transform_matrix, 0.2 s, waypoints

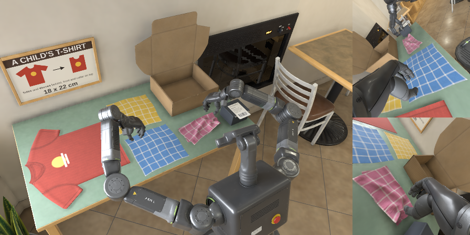R 599 -192 98, 1 -2 -100, 87 50 -1, 33, tips 15 23 124, 21 71 126, 4 71 126, -12 72 122, -28 74 109. L 602 249 122, 0 -1 -100, -8 100 0, 29, tips 15 -25 124, 21 -69 125, 4 -69 125, -12 -69 122, -27 -71 109. Base. Camera -236 574 1157, 59 -38 -71, -51 -86 4
right matrix: -0.496 0.868 0.005 0.599 0.868 0.496 -0.023 -0.192 -0.022 -0.007 -1.000 0.098; gripper: 0.033; thumb: 0.015 0.023 0.124; index: 0.021 0.071 0.126; middle: 0.004 0.071 0.126; ring: -0.012 0.072 0.122; little: -0.028 0.074 0.109
left matrix: -0.997 -0.078 -0.002 0.602 -0.078 0.997 -0.005 0.249 0.002 -0.005 -1.000 0.122; gripper: 0.029; thumb: 0.015 -0.025 0.124; index: 0.021 -0.069 0.125; middle: 0.004 -0.069 0.125; ring: -0.012 -0.069 0.122; little: -0.027 -0.071 0.109
base: 0.000 0.000 0.000

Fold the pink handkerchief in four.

right matrix: -0.586 0.810 0.001 0.598 0.810 0.586 -0.005 -0.181 -0.005 -0.002 -1.000 0.102; gripper: 0.034; thumb: 0.015 0.022 0.124; index: 0.021 0.070 0.125; ring: -0.012 0.071 0.121
left thumb: 0.015 -0.024 0.124; ring: -0.012 -0.070 0.122; little: -0.028 -0.071 0.109
